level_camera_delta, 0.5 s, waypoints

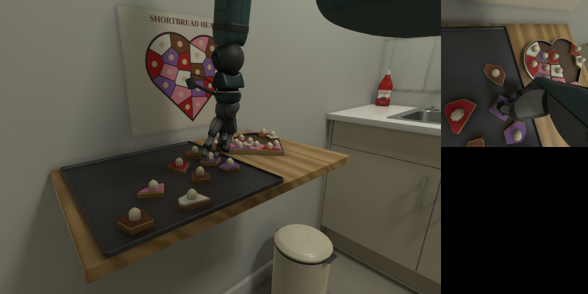R -8 209 599, -20 80 -56, 27 60 75, 0, tips 47 36 122, 20 43 118, 5 40 64. Base. Camera 234, 0 30 96, 100 1 0

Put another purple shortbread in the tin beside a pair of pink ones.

R509465507500505500500t497502500i500500500m500500500 B500500500
